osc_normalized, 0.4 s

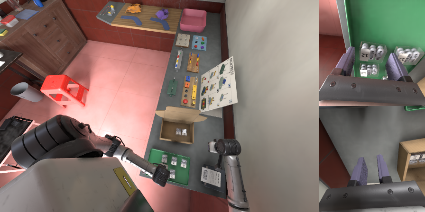R 471 -148 917, 0 -1 -100, -63 78 -1, 24. L 154 -37 818, 3 -6 -100, 86 51 0, 68. Base. Camera 201 45 1629, 29 31 -90, 74 -67 0

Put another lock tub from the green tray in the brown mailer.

[0.000, 0.000, 0.000, 0.000, 0.000, 0.000, 0.48, 0.002, -0.002, -0.049, 0.000, 0.000, 0.000, -0.09, 0.000, 0.000, 0.000]
